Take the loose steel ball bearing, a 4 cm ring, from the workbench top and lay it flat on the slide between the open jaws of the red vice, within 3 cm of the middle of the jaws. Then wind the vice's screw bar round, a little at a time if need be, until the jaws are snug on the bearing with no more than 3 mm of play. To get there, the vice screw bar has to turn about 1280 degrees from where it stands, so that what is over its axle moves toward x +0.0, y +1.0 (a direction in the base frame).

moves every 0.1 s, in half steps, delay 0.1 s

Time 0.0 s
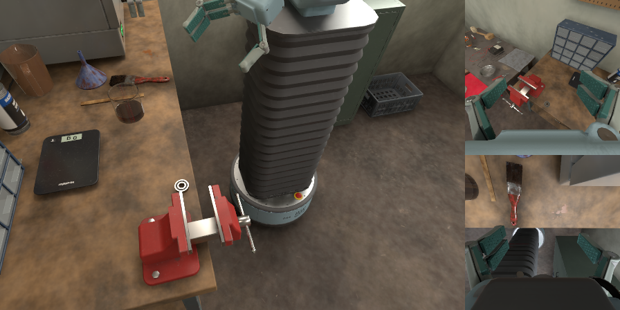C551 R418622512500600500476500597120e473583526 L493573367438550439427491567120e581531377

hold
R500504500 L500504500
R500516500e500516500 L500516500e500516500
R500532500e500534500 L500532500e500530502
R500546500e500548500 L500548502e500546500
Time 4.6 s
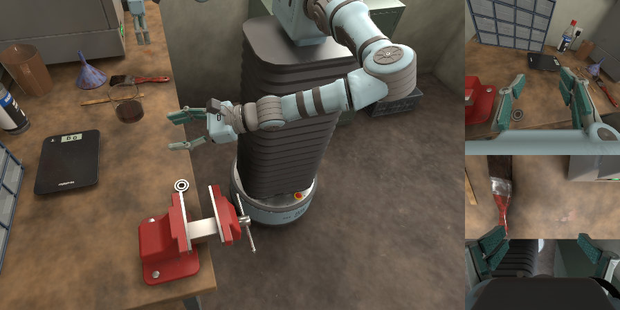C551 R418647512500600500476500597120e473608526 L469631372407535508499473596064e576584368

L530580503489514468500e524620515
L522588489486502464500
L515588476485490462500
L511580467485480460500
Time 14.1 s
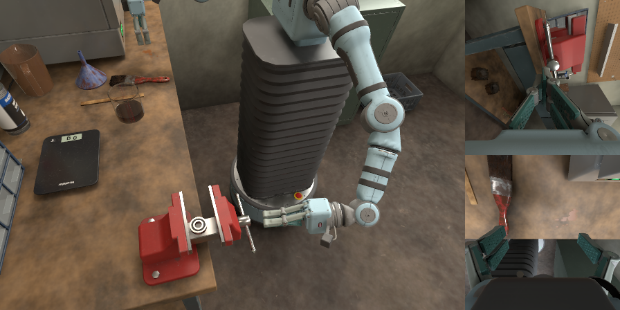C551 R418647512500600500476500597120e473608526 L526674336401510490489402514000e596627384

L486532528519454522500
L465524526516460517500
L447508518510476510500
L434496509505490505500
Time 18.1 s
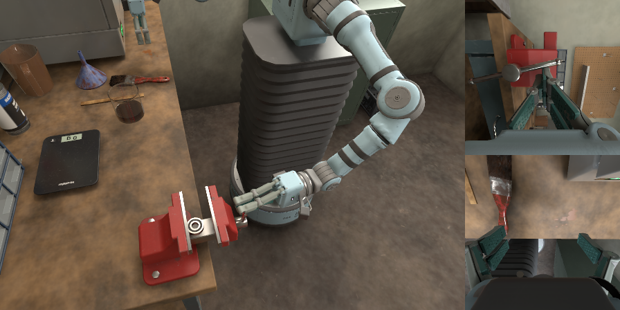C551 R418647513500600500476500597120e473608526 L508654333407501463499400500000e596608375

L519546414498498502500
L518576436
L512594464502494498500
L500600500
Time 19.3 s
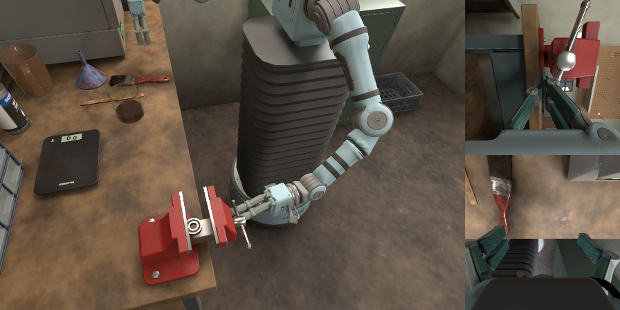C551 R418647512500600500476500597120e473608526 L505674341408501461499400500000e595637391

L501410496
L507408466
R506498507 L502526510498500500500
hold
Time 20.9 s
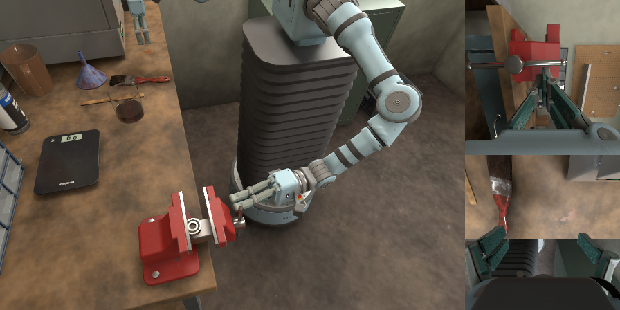C551 R418647513500600500476500597120e473608526 L506656337407501463499400500000e597612377

L505490485
L506494488
hold
L501500496
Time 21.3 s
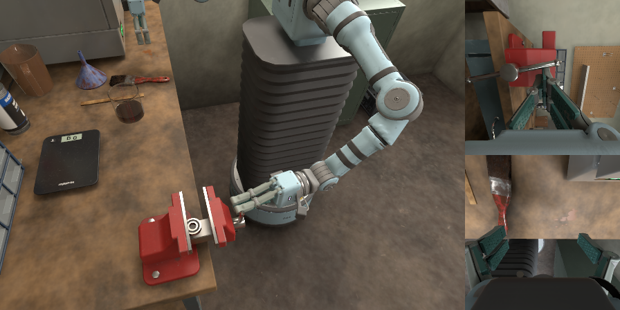C551 R418647513500600500476500597120e473608526 L506654335407501463499400500000e595609375

hold
hold
L502500498
L506496490
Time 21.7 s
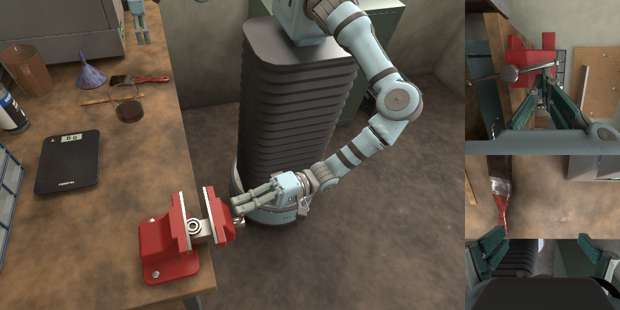C551 R418647513500600500476500597120e473608526 L506654335407500463500400500000e595609375

L512494479500498502500
L514498462
L515506449
L515518441
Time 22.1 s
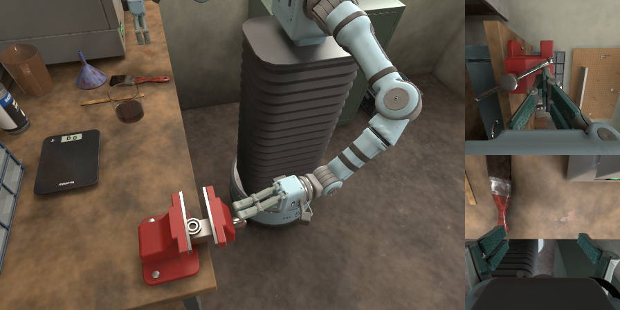C551 R418647513500600500476500597120e473608526 L508653330407500463500400500000e595609375

L515534441500498500500
L513552450
L511566460
L505574476
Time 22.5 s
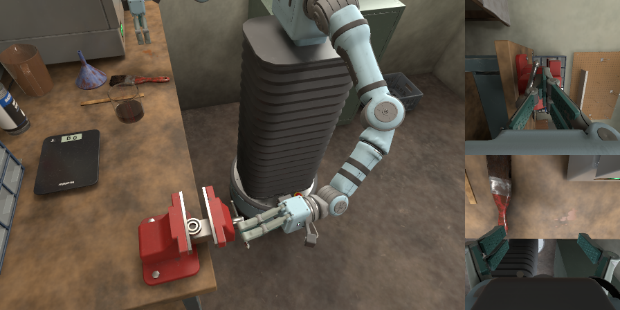C551 R418647513500600500476500597120e473609526 L511662319407498463502400501000e590628382

L499574494
L495576513
R499500496 L490570529503498495500
L486558544
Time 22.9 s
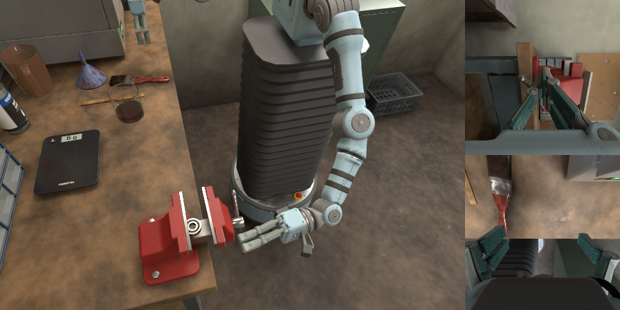C551 R418647513500600500476500597120e473608526 L510675321408499462501400500000e580638387

L482540557
L482516564
L482500572
L481480570498502500500
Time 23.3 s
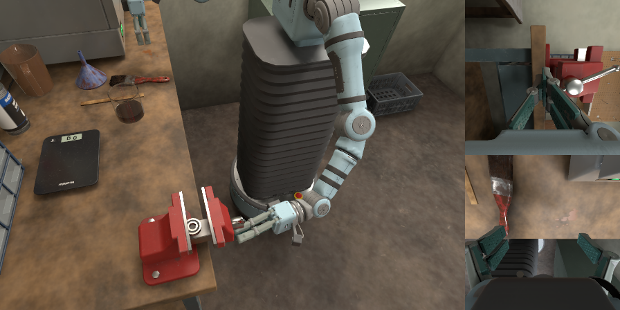C551 R418647512500600500476500597120e473608526 L507680330408500461500400499000e585641391

L484462565
L487446552
L490436539
R500500502 L492430520
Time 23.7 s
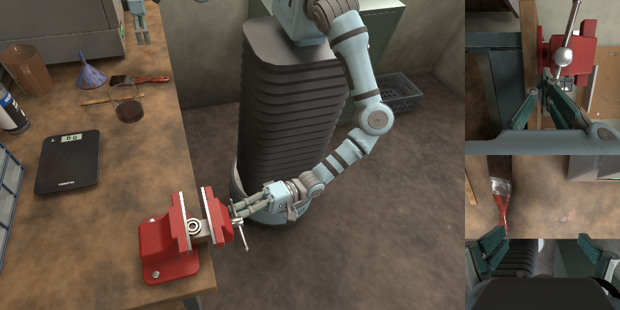C551 R418647512500600500476500597120e473608526 L504671342408500461500400499000e597634390

L497430503
L501424487
L504424474
L509442459
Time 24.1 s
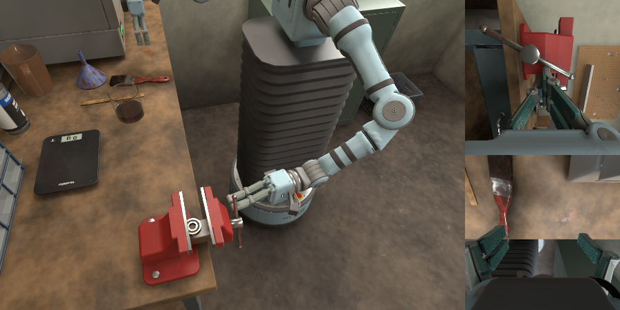C551 R418647512500600500476500597120e473608526 L504658340408501462499400499000e598617379

L512462444
L515484433498500502500
L518500426
L519518430
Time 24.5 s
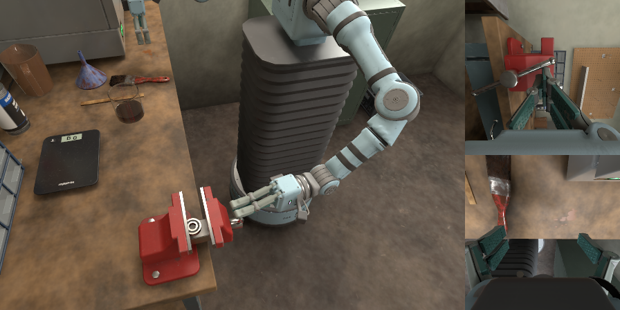C551 R418647513500600500476500597120e473608527 L506653330407500463500400500000e595611376

L517534439
L514552452
L510564463
L505566476
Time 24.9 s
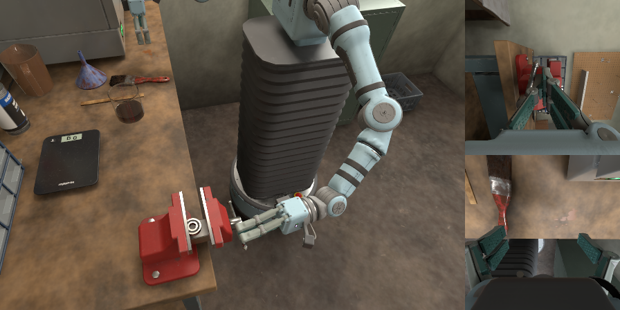C551 R418647513500600500476500597120e473609526 L510662319407498463502400501000e588629382

L500558490
L499546496
L498532500
L498516502
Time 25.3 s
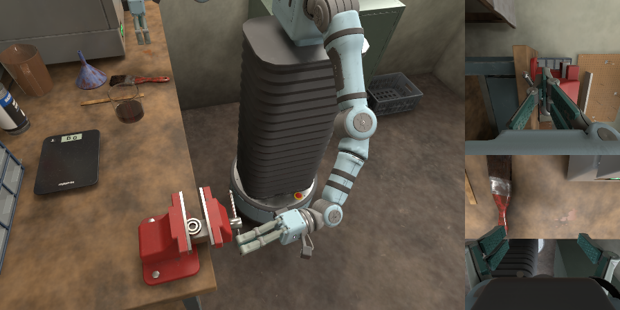C551 R418647513500600500476500597120e473609526 L510670317407499462501400500000e581635385

R500500500 L498506502
hold
hold
L515496505
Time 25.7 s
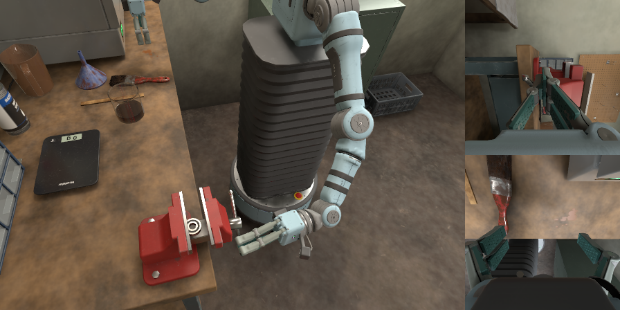C551 R418647513500600500476500597120e473608526 L509671318408499462501400500000e580636385

L533492511500500500540
L552484519500500500540
L563478525500500500540
L564478528500500500540
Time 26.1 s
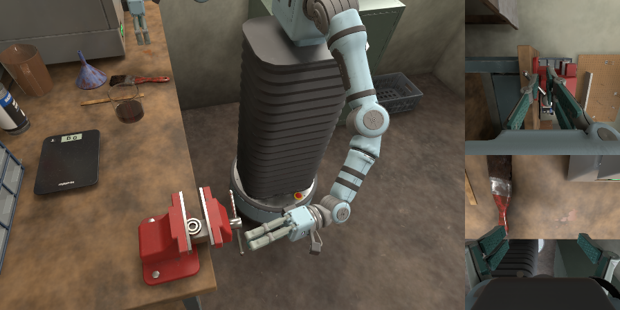C551 R418647512501600500476500597120e473608526 L517669320408500462500400500023e589633385

L557478526498500502540
L541482519498500502540
L527488512500500502540
L512492508500502502536
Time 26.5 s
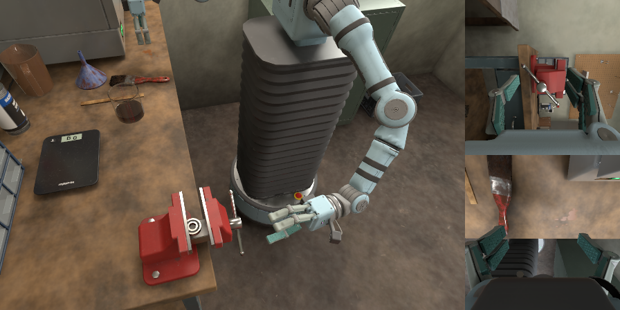C551 R418647513500600500476500597120e473608526 L528666325408501461500400499103e601620383

hold
L500498502498500500500
L500500500
hold
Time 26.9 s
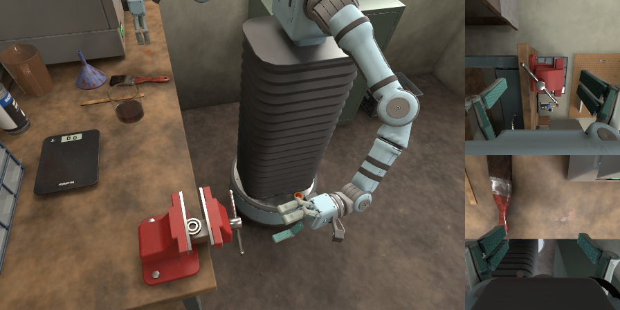C551 R418647512500600500476500597120e473608526 L529665326408500462500400500120e601620383

hold
hold
hold
hold
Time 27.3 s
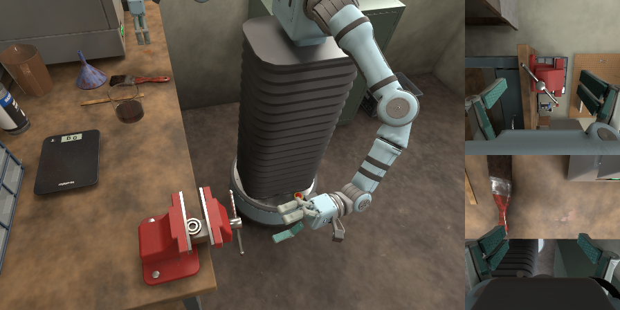C551 R418647512500600500476500597120e473608526 L529665326408500462500400500120e601620383

hold
hold
hold
hold
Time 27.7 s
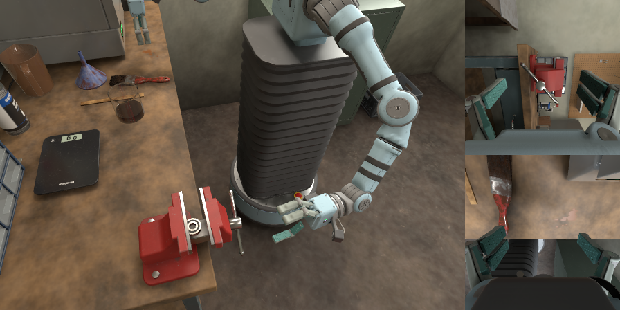C551 R418647512500600500476500597120e473608526 L529665326408500462500400500120e601620383

done
